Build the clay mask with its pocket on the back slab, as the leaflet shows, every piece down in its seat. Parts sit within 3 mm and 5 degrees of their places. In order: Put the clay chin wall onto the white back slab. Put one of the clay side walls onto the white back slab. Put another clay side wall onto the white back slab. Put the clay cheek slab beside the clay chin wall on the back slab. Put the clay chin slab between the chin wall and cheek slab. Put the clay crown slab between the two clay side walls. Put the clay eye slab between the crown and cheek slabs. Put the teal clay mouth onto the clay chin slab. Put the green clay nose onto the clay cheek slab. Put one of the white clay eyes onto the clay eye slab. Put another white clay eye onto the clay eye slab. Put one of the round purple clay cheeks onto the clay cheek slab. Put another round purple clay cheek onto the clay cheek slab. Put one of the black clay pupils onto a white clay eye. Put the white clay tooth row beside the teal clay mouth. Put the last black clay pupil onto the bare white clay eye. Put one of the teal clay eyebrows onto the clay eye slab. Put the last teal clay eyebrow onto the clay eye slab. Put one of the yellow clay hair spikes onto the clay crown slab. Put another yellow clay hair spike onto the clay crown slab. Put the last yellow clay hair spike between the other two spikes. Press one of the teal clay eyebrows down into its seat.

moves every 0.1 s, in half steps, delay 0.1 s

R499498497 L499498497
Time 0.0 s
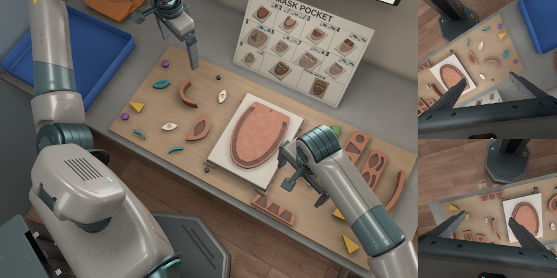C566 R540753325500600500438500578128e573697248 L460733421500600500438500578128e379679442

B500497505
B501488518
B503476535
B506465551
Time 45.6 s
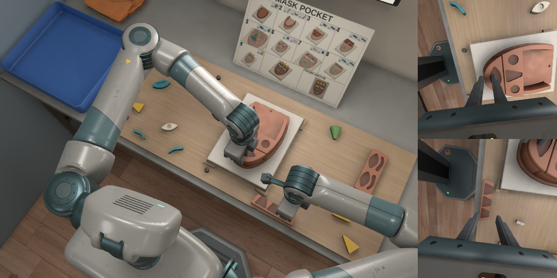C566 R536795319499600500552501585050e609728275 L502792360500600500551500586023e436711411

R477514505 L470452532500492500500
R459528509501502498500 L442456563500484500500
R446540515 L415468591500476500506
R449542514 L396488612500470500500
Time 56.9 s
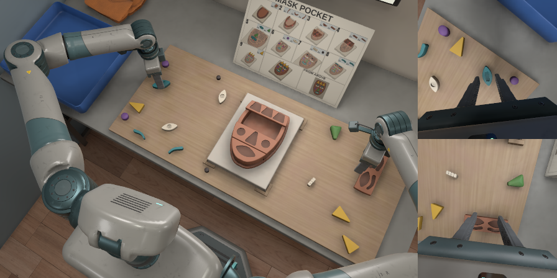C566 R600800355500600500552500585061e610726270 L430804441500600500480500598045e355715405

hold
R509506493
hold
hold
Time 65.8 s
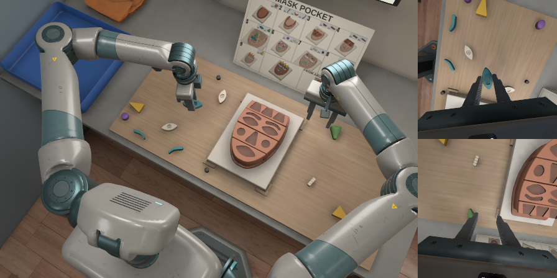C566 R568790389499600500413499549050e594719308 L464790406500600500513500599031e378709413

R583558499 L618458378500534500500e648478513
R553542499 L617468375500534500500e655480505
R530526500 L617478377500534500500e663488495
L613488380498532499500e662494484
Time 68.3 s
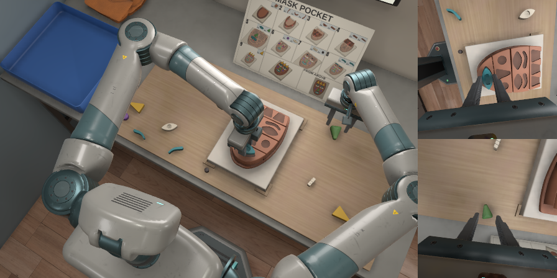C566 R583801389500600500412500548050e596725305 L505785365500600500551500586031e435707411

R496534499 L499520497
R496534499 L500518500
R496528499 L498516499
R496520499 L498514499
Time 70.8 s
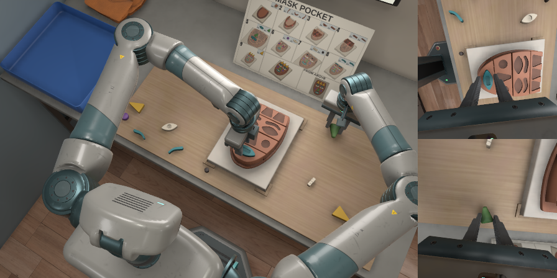C566 R580803389500600500419500558034e596726305 L501785367500600500547500588037e430707412

R425440485498600499500 L352522567498458499500e330516520
R423442484498604499500 L351542569498456499500e328526508
R424444482500606500500 L351554569499458502500
R424444482499606502500 L354558568499458502503
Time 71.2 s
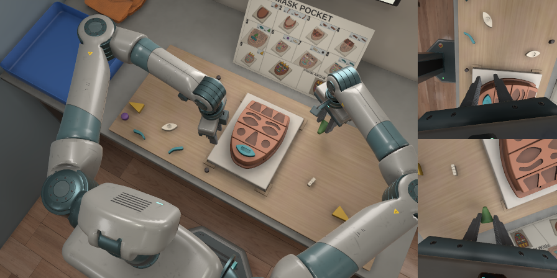C566 R569793387501600500459500591034e596722306 L479786378501600500526500597037e404708416

R424444480499608502500 L352558567499458502500
R424450482499606502500 L357556565502458501500
R424464482500606500500 L366554562502462501500
R424480482500606500500 L387550552502468501500
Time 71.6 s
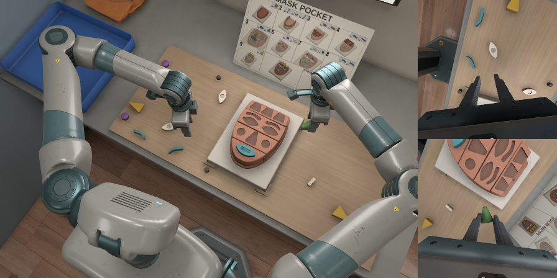C566 R557784384500600500518500598034e595719308 L456795389500600499502501600040e375714412

R426492481500608500500 L419542538499476502500e420512468
R426498481500608500500 L450530523501484503500
R426500481500606500500 L477516511
R426500481500606500500e481506525 L490506503502498501500
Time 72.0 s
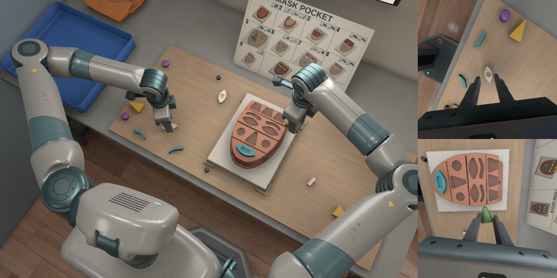C566 R544782381500600500570500571034e592720311 L440803396500600499487501599040e358717406

R424498480500606500500
R424498480500606500500
R424498480500606500500
R424500480500606500500
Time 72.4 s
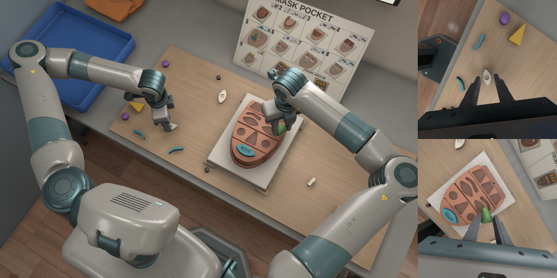C566 R532782379501600500598500519034e589721316 L439804397500600500486500599040e357717406

R426500481502606501500
R427500483502604501500
R432502483500598500500
R442504484499584502500
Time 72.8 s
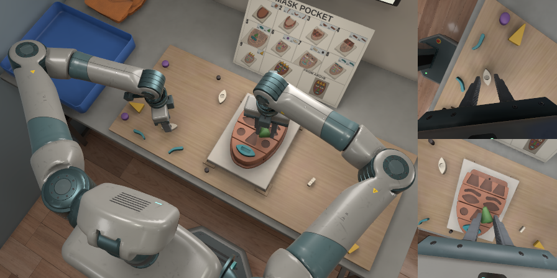C566 R520783376500600500592500461034e584723321 L439804397500600500486500599040e357717406

R456510487499564502500
R472512490500542500500
R486508493500522500500
hold
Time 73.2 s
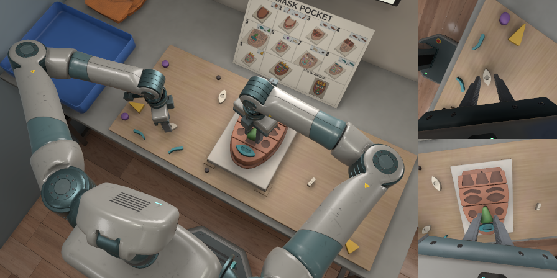C566 R512784374500600500569500428034e580725324 L439804397500600500486500599040e357717406

R499500497
hold
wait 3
R503498497 L504498495
R504498495
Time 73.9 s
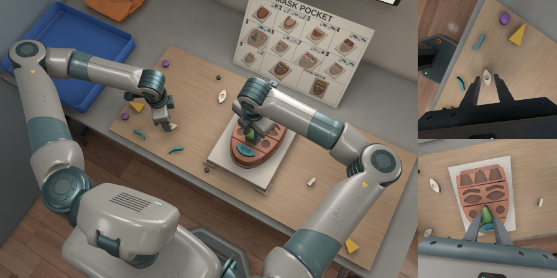C566 R511785374500600499566500425034e579726325 L439804397500600500486500599040e357717406

hold
hold
hold
R501508498 L501504498
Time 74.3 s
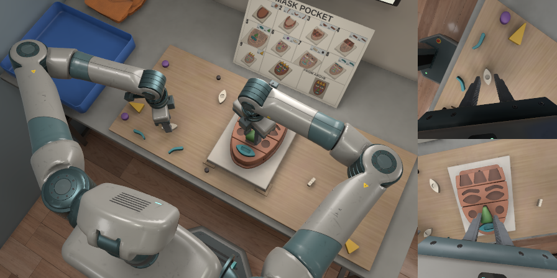C566 R511785374500600499566500425034e580726325 L439804397500600500486500599040e357717406

R501516498 L501512498500502500500
R501522496 L501520498
R501520496 L501522496
R501516496 L501520496500502500500
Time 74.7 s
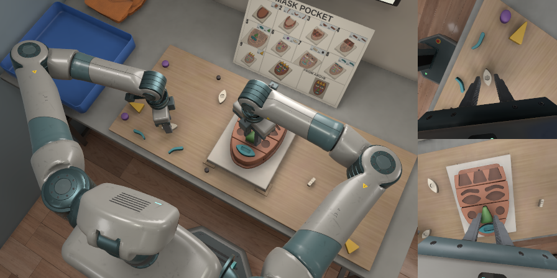C566 R511787374500600499566499425034e580727324 L439806397500600500487500599040e357718406

R499514497 L501514498
R499512497 L501510498
R499510497
hold
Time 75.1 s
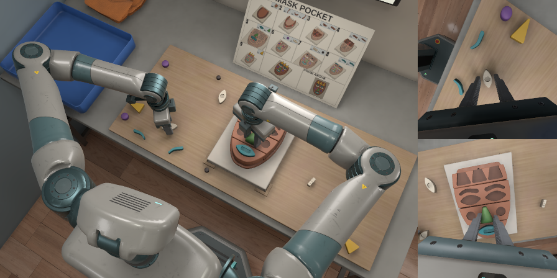C566 R511790374500600499566500425034e580729324 L439809397500600500487500599040e358719406

hold
hold
R501500498500502500510 L501498498500500500482
R501500498500502500506
hold
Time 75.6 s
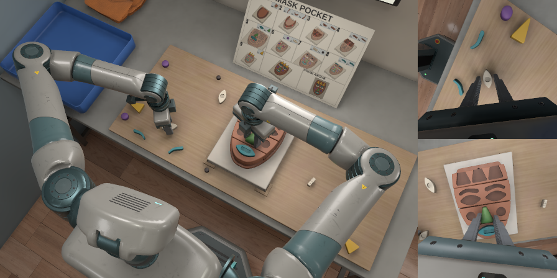C566 R511790374500600500566500425045e580729324 L439809397500600500487500599026e358720406

hold
R501494496 L501492498502500501494
R501486496 L501484498
R504470495 L514466496500504500500
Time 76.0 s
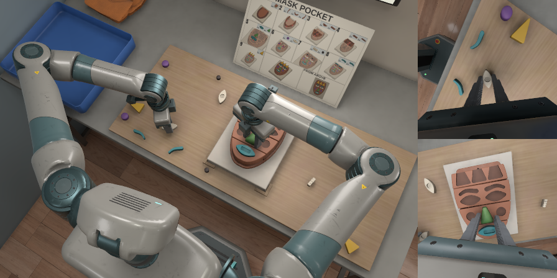C566 R511790374500600500566500425040e580729324 L439809397500600500487500599026e358720406

R506452496 L534446495500508500500
R526442481500498500500 L571430491500518500500
R561440458500496500500 L608426489500528500500
R601460433500496500500 L638426486500536500500e642460547
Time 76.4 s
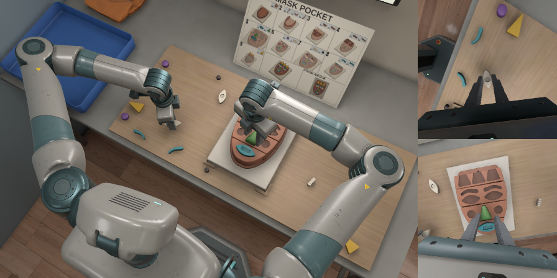C566 R513783373500600500566500425040e581726324 L445801396500600500493500600026e362717408

R627488419500494500500 L653428485500540500500
R634522411500494500495 L658428483500542500500
R635544409500494500500e585518358 L658430483500542500500
R630556412500494500494e576520353 L658440485501544498500
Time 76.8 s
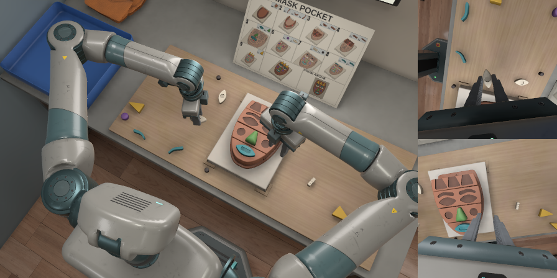C566 R533782360500600500568500427035e594724308 L470790395499600499515501599026e386710415

R629560414 L662456484501544498500
R616558422498496499495 L658476485501544498500
R602548432498496499500 L647492485501540498500
R578538446 L620504489501532498500e621504481
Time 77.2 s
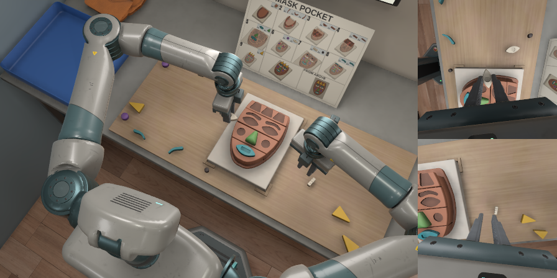C566 R553792347500600500570500429025e606727283 L496783392499600499539501592026e412706415

R555526464 L585510491501522496500
R531514479 L548512495501514496500
L520508498
R502500494
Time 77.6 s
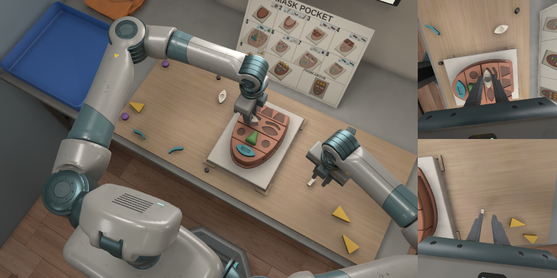C566 R563796341500600500571500430025e609728271 L510784391500600500551501586026e428707413

hold
hold
hold
R498498499
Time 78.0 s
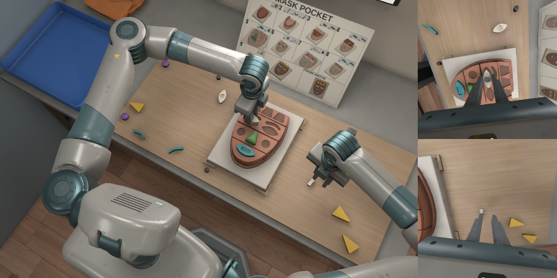C566 R563796341500600500571500430025e610728270 L511785391500600500552500586026e429707413

hold
R495498502 L496498501
L493498502
R495496502
L496498501
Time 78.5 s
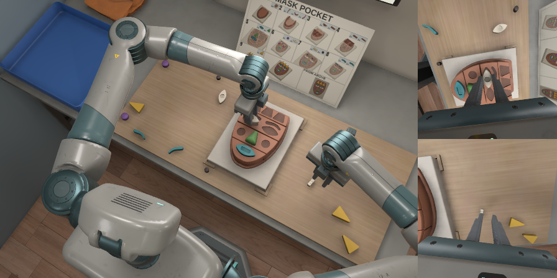C566 R563797341500600499571500430025e609729270 L511785391500600500552500586026e429707413

hold
hold
L498506499
L496516499
L496522499
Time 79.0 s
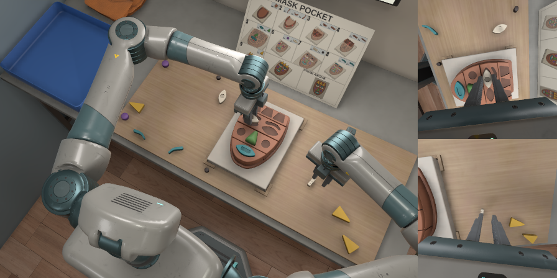C566 R563796341500600499571500430025e609728271 L510785391500600500551500586026e428707413

L496520499502500501500
L498516499
L498514499
L498512499500500500500
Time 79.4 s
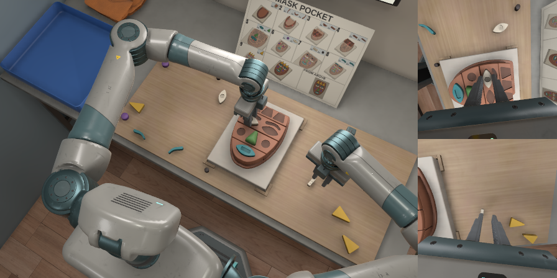C566 R563796341500600499571500430025e609728271 L510789391500600500552500586026e429709413

L496510499
hold
L496502499
hold
hold
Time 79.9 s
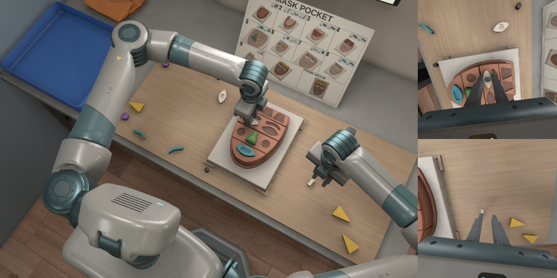C566 R563796341500600500571500430025e609728271 L510790391500600500552500586026e429711413

L496500499500500500510
L496500499500500500506
hold
hold
L498492499
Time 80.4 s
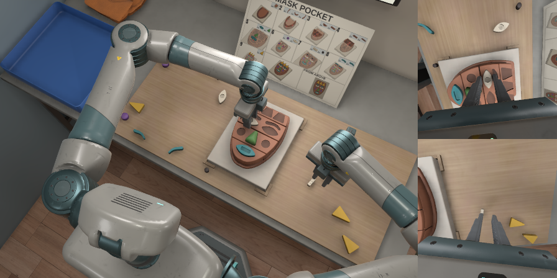C566 R563796341500600499571500430025e609729271 L510791391500600500552500586032e429711413

L498482499500502500500
L490466509500514500500
L478450528500534500500
L461448552500558500500
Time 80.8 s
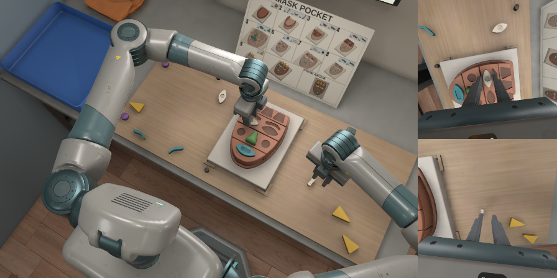C566 R563796341500600499571500430025e609728271 L510788392500600500555500584032e429710413

L447464573500580500500
L438486587500594500503e430496512
L434508592500602500500e427506511
L432534593500606500500e433518509
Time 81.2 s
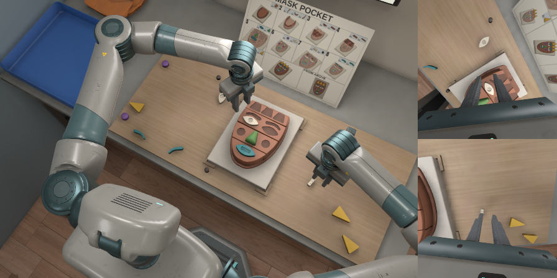C566 R563796341500600500571500430025e609729271 L502783404500600500585500553035e419707415

L432562593500606500500
L436586588500600500506
L442598582500590500500
L455588563500570500500
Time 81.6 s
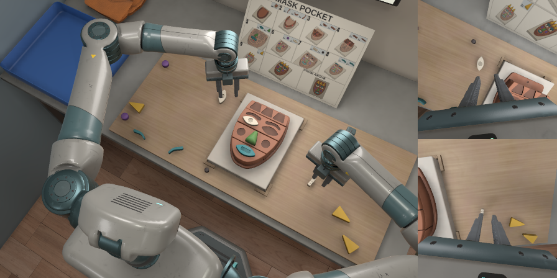C566 R563796341500600500571500430025e609729271 L491793419500600499600500497041e408711416

L469566542502548501500
L482540521503528499500
L490520509
hold
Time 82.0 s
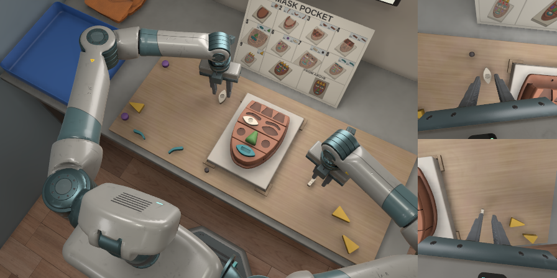C566 R563796341500600499571500430025e609729271 L486803426500600500595500470041e404718416

hold
L499498497
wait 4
L501496498
hold
hold
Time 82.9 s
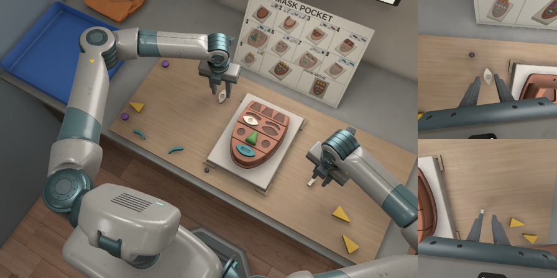C566 R563796341500600499571500430025e609729271 L486804426500600500595500469041e403719416

L501510498
L501520498500498500500
L501528498
L500526500
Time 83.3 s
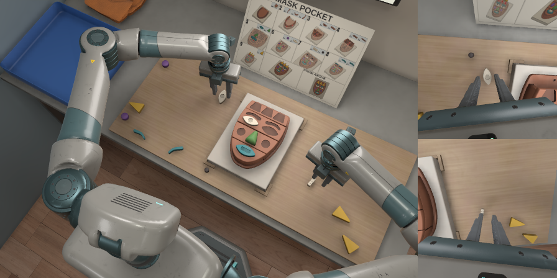C566 R563796341500600499571500430025e609729271 L487805426500600500595500469041e404720416

L500518500
L498512499
hold
L498500499500500500481
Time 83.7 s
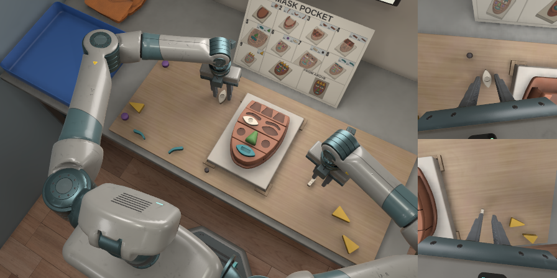C566 R563796341500600499571500430025e609729271 L487809426500600500595500470041e405722416

hold
hold
hold
L499496497500500500494
L499488497
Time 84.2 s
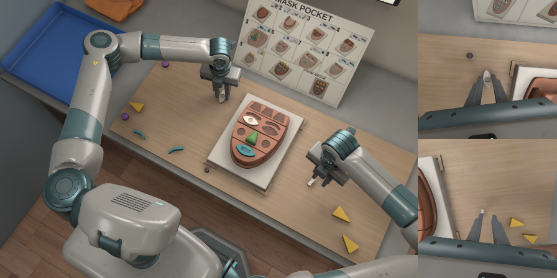C566 R563796341500600499571500430025e609729271 L487809426500600500595500470026e405722416

L501476496500498500500
L506452489500492500500e506470502
L515430480500482500500
L533404461500466500500
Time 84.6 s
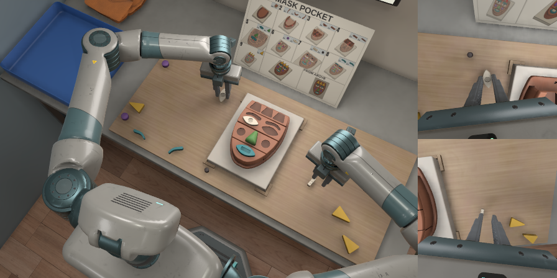C566 R563796341500600499571500430025e609729271 L488805425500600500596500472026e405720416

L551390439500450500500
L567384424500436500500
L576392408500426500500e579440491
L587414397499414502500
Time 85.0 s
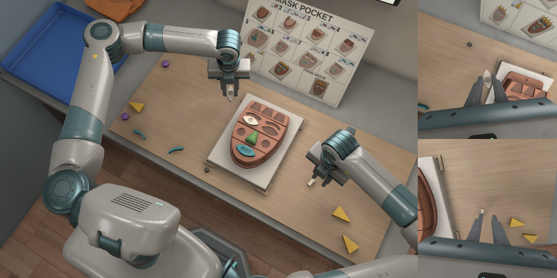C566 R563796341500600499571500430025e609729271 L496788416500600500600500500026e410712416

L596442387499404502500
L603466381498396499500
L603484381500396500500
L593506390501404498500e611498466
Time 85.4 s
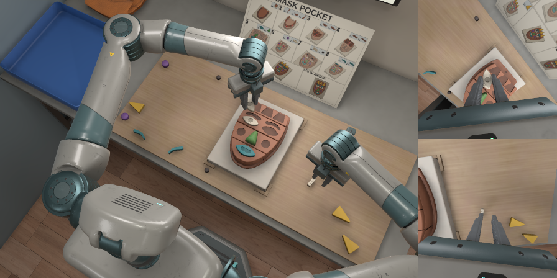C566 R563796341500600499571500430025e609729271 L512779398499600500586501551026e426704413

L580528405501418498500
L555538432501440498500
L534536457499462497500
L515522480
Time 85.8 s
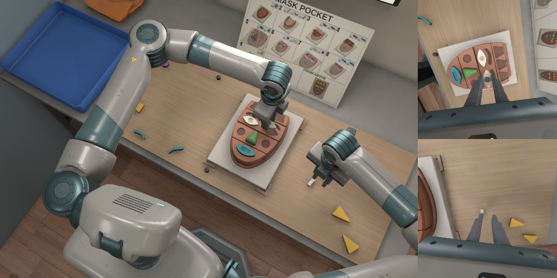C566 R563796341500600500571500430025e609729271 L525783384499600501556500583026e443705408

hold
R496498499
hold
L496498499500500500500
hold
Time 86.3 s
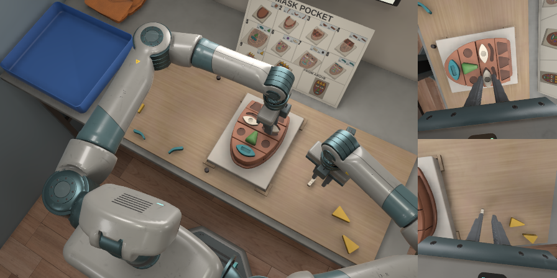C566 R563796341500600500571500430025e609729271 L526785382500600500552500586026e445707407

hold
hold
L496498501
hold
L496498501
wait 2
L496508499
L496516499
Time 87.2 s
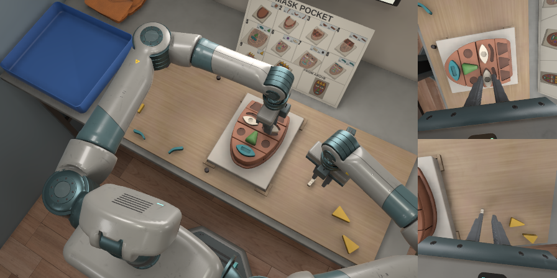C566 R563796341500600499571500430025e609729271 L526785382500600500552500586026e445707407

L496522499
L496520499
L498516499
L498514499
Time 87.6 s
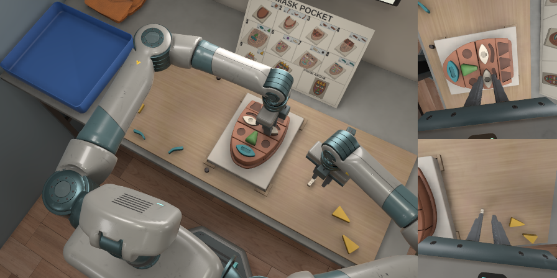C566 R563796341500600499571500430025e609729271 L526788382500600500552500586026e445709407

L498510499
L496510499
hold
hold
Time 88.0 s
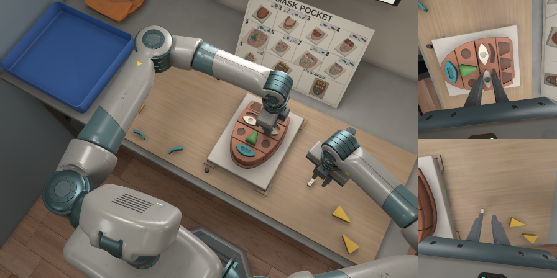C566 R563796341500600500571500430025e609729271 L526790382500600500552500586026e445710407

hold
L498498499
hold
hold
hold
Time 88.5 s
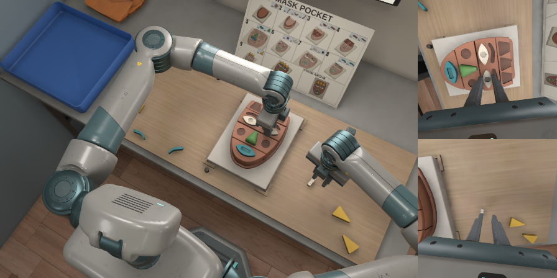C566 R563796341500600499571500430025e609729271 L526790382500600500552500586026e445711407

L496498499500500500510
L496500499500500500506
hold
L496500499
L496496499
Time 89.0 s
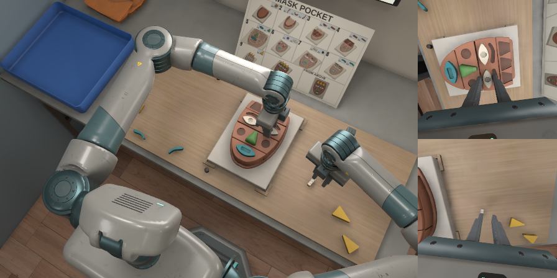C566 R563796341500600499571500430025e609729271 L526791382500600500552500586032e445711407

L496488499
L496476499
L494456500
L477442505
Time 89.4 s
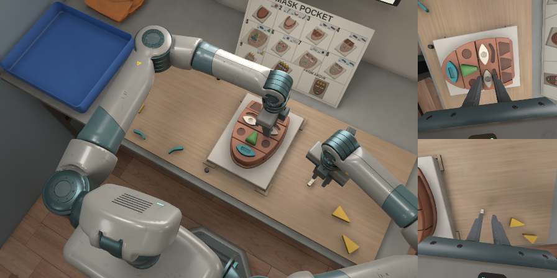C566 R563796341500600499571500430025e609729271 L525789382500600500552500586032e445710407

L437438512
L394446520e400466533
L359468529e368480539
L340492534500500500503e352492536
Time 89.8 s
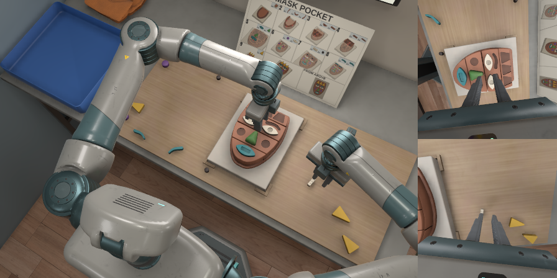C566 R563796341500600500571500430025e609729271 L515780384500600500551500586032e437705410

L332512533e344506529
L332526533e338516520
L332532533e334520510
L330536532499498502503
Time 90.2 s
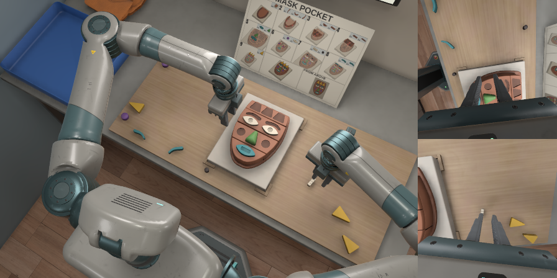C566 R563796341500600500571500430025e609729271 L489781390501600501551499586035e412704415

L330536532
L332534533499498502503
L334534534
L335534532e329518451
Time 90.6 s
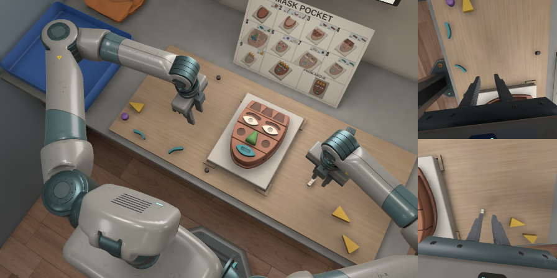C566 R563796341500600500571500430025e609729271 L462787396501600500551499586041e383708414

L335534532
L335532532
L333534531
L335534532
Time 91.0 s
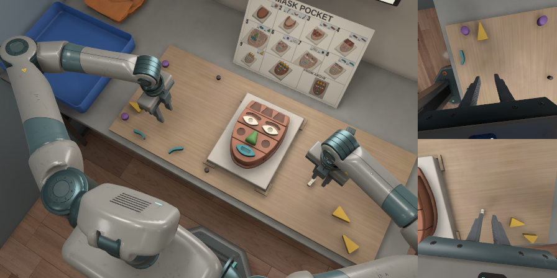C566 R562796341500600499571500430025e609729271 L435793401500600500551500586041e354711405

L339534531
L350532531
L369530524
L396526519
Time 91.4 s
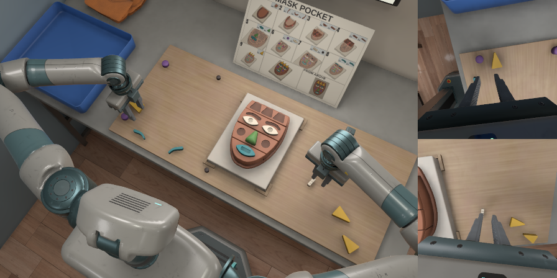C566 R562796341500600499571500430025e609729271 L409799407500600500551500586041e330714388

L428524513
L457518508
L480510504
hold
